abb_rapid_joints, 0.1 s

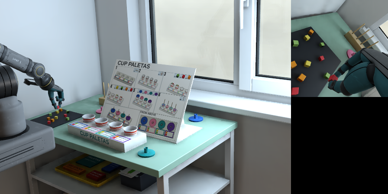R joints -82 63 -56 97 66 19 -5, 491 298 87, 0 1 -100, 100 7 0, 2, tips 13 29 105, 13 51 105, 6 37 59. Torso joints 569. Base. Camera -589 -1165 640, 72 63 -29, 64 -76 -6
MoveAbsJ [-82.2,62.7,-55.7,97.1,65.8,19.4,-4.8], vmax, fine, tool0;
g_MoveTo 1.7;
Set_thumb [12.9,29.4,104.8];
Set_index [13.0,50.7,105.2];
Set_middle [5.6,36.7,58.6];
Set_torso [569.2];
Set_base [0.0,0.0,0.0];

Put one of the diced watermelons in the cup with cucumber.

MoveAbsJ [-74.5,53.6,-50.8,105.1,69.5,13.3,-18.6], vmax, fine, tool0;
g_MoveTo 0.0;
Set_thumb [12.6,32.7,104.0];
Set_index [13.9,47.3,104.5];
Set_middle [5.5,36.6,58.4];
Set_base [0.0,0.1,0.0];
